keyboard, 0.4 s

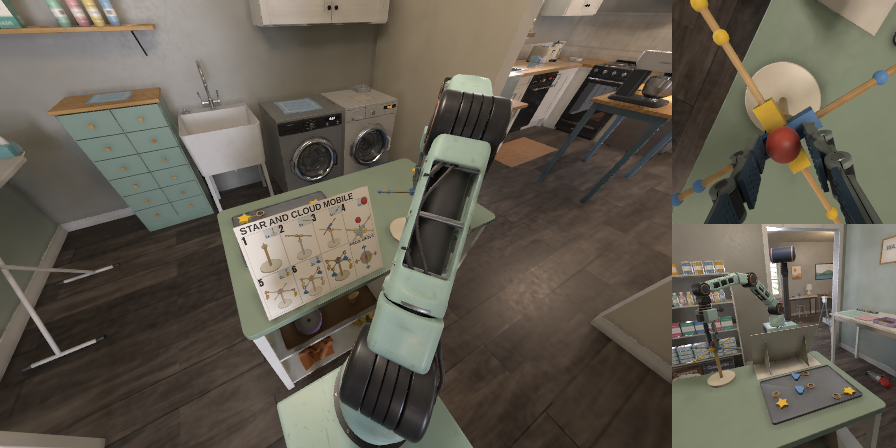R 305 439 653, 0 100 1, -95 -1 32, 42. Base. Head -27 44. Camera 1502, 0 70 72, 100 0 0

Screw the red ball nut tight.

> q49
